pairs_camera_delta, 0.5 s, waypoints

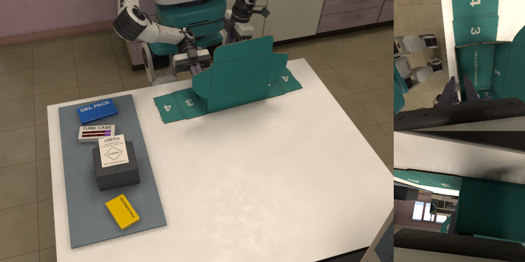R 23 -136 1447, 29 82 -49, 96 -22 20, 2. L 112 -257 1523, -20 72 66, 38 68 -63, 26. Base. Camera 1030, 0 -68 -73

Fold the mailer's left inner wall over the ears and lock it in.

R: position x=+0 y=+4 z=+3 rotation rx=-1.0 ry=+0.6 rz=+0.1 grip=-2 | L: position x=+129 y=-19 z=-13 rotation rx=+9.7 ry=-26.8 rz=-14.0 grip=-25 | base forward=+0 left=+0 turn_left=+0.0
